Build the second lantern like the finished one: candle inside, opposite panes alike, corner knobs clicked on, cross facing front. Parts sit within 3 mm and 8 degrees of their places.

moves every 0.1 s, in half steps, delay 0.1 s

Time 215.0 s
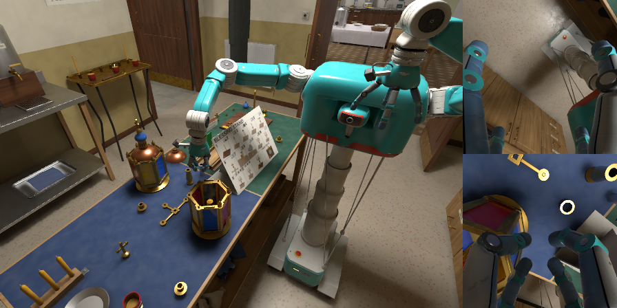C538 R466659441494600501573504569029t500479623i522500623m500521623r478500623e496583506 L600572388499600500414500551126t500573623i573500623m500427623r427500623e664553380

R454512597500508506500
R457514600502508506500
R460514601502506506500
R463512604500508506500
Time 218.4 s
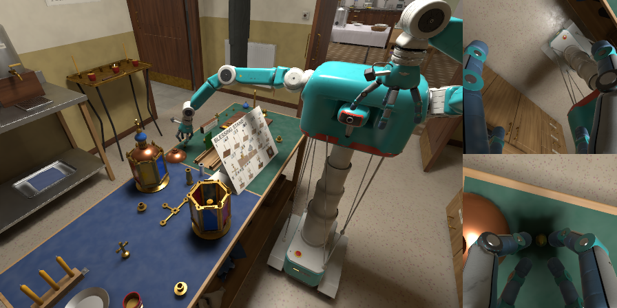C538 R431699547475597506586520547030t500479623i522500623m500521623r478500623e500599541 L600572388499600500414500551126t500573623i573500623m500427623r427500623e664553380

R501530502
R500538500
R498532501
R500526500
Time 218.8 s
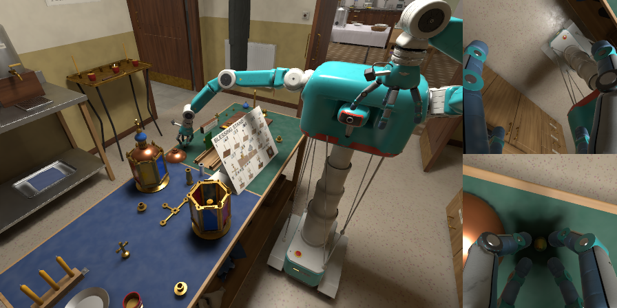C538 R431705547475597506586519547030t500479623i522500623m500521623r478500623e500607539 L600572388499600500414500551126t500573623i573500623m500427623r427500623e664553380

R501518502
R500508500
hold
hold
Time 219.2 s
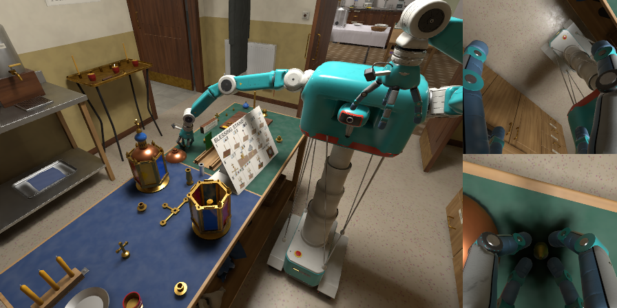C538 R431709547475597506586520547030t500479623i522500623m500521623r478500623e500611538 L600572388499600500414500551126t500573623i573500623m500427623r427500623e664553380

R503500501t500504500i495500500m500496500r504500500
R503502501498500501500i494500500m500495500
Rt500504500m500495500r505500500
Rt500504500i494500499m500495500r505500500
Rt500504500i494500499m500495500r505500500
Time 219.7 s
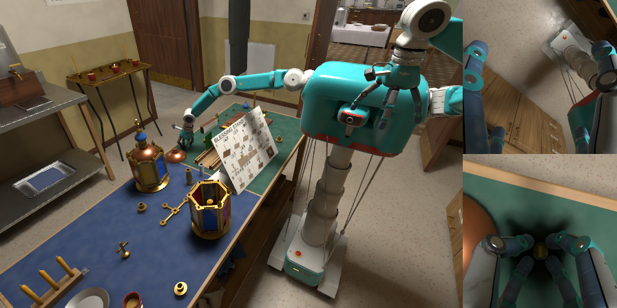C538 R431709547475597505586520546021t500483623i517500624m500517623r482500623e500611538 L600572388499600500414500551126t500573623i573500623m500427623r427500623e664553380

Rt500504500i494500500m500495500r505500500
Rt500504500i495500500m500495500r505500500
Rt500501500i499500500m500499500r501500500
Rt500506496i490500494m500490494r510500494
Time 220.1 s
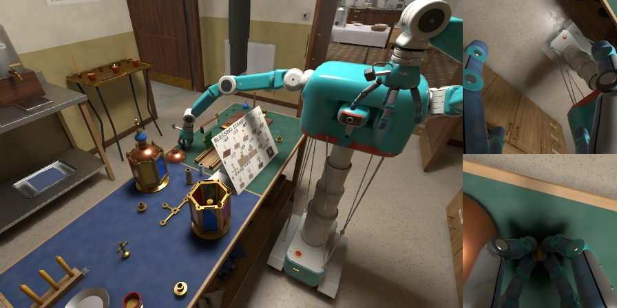C538 R431709547475597505586520546014t500486623i513500624m500513624r486500624e500611538 L600572388499600500414500551126t500573623i573500623m500427623r427500623e664553380

Rt500513492i480500487m500480487r520500487
Rt500517489i475500482m500475482r525500482
R501496502i476500483m500476484r524500484
R501486502t500515491r523500485
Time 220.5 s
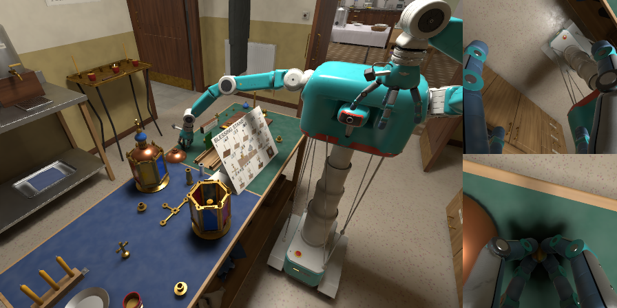C538 R431709547475597505586520546010t500488622i511500622m500511622r488500622e500611538 L600572388499600500414500551126t500573623i573500623m500427623r427500623e664553380

R501472502m500477485
R500454500
R503438497e493436505
R502418482e498418505 Le499502498
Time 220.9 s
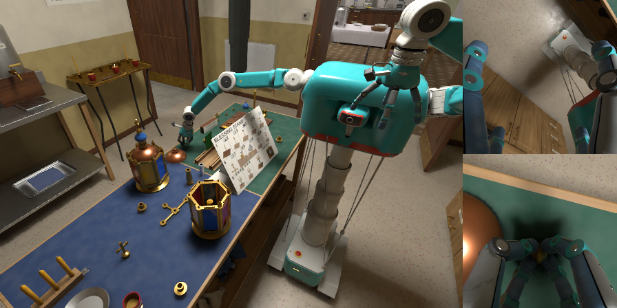C538 R431704547475597505586520547010t500488622i511500622m500511622r488500622e500605540 L600572388499600500414500551126t500573623i573500623m500427623r427500623e664553380

R502408467
R505412447500502500500
R507424429
R505438412501502497500
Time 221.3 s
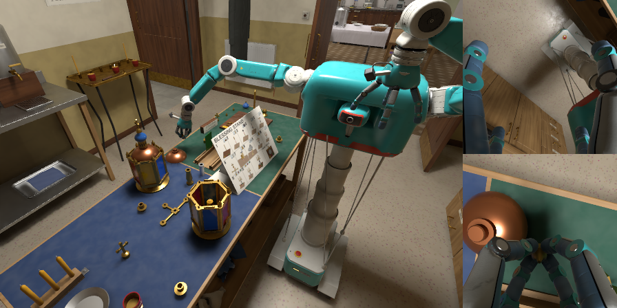C538 R432686540474596505586520546010t500488622i511500622m500511622r488500622e501587541 L600572388499600500414500551126t500573623i573500623m500427623r427500623e664553380

R506452404501504497500
R506464399
R507470395500502500500
R511472395500502500500
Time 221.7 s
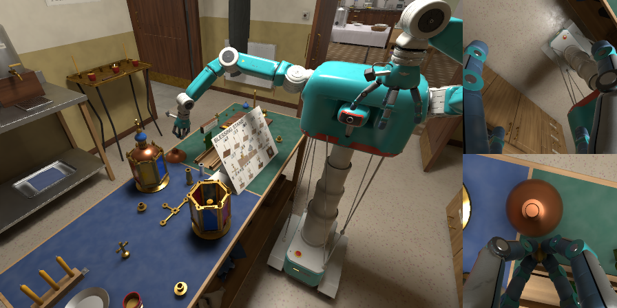C538 R433675516476597506587519545010t500488622i511500622m500511622r488500622e500581538 L600572388499600500414500551126t500573623i573500623m500427623r427500623e664553380

R514472396
R517474395498504501500
R521474398
R524472396499502498500
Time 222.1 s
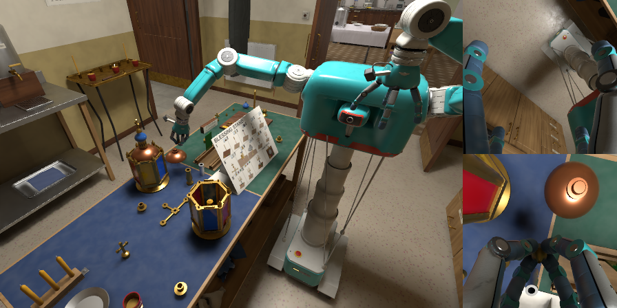C538 R437669493475597506588520542010t500488622i511500622m500511622r488500622e498581530 L600572388499600500414500551126t500573623i573500623m500427623r427500623e664553380

R528472399499502498500e489492444
R531472398500502500500e491494443
R536472398500502500500e493496443
R540474403500502500500
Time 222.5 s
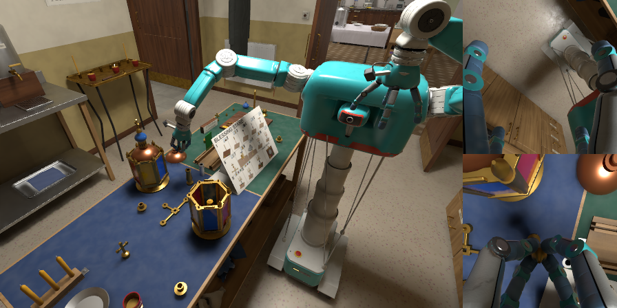C538 R444664471476597507589519541010t500488622i511500622m500511622r488500622e496580518 L600572388499600500414500551126t500573623i573500623m500427623r427500623e664553380

R543472404500504500500
R548472407
R550474408500502500500
R553474409
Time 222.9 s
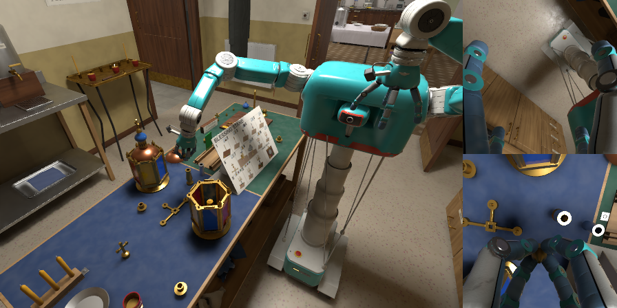C538 R454659450476597508590519539010t500488622i511500622m500511622r488500622e496579505 L600572388499600500414500551126t500573623i573500623m500427623r427500623e664553380

R555472410499502498500
R559472413499504498500
R561474414
R564476415500502500500e521490427
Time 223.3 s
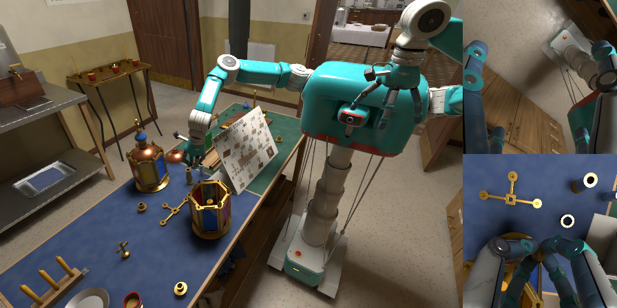C538 R464654433477597508591518538010t500488622i511500622m500511622r488500622e498579495 L600572388499600500414500551126t500573623i573500623m500427623r427500623e664553380

R564478415500502500500
R563486418
R556496427500502500500
R540506448498502501500
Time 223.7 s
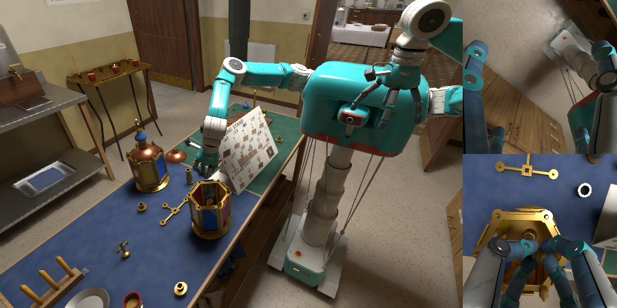C538 R478650415478597509591518537010t500488622i511500622m500511622r488500622e503578479 L600572388499600500414500551126t500573623i573500623m500427623r427500623e664553380

R523514472
R511512489
hold
hold
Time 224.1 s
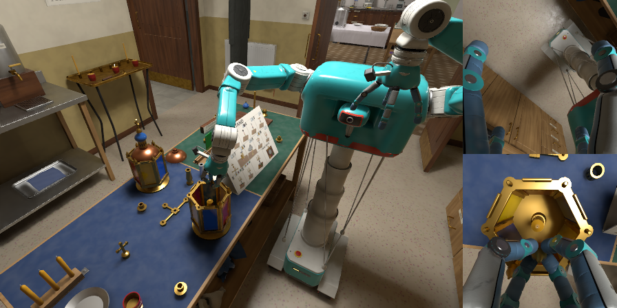C538 R484653407477597508592518536010t500488622i511500622m500511622r488500622e507580472 L600572388499600500414500551126t500573623i573500623m500427623r427500623e664553380

hold
hold
hold
R501496504
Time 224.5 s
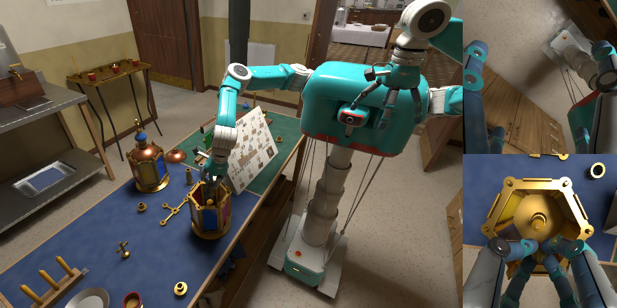C538 R484653407477597508592518536010t500488622i511500622m500511622r488500622e507580472 L600572388499600500414500551126t500573623i573500623m500427623r427500623e664553380

hold
hold
hold
B504500500
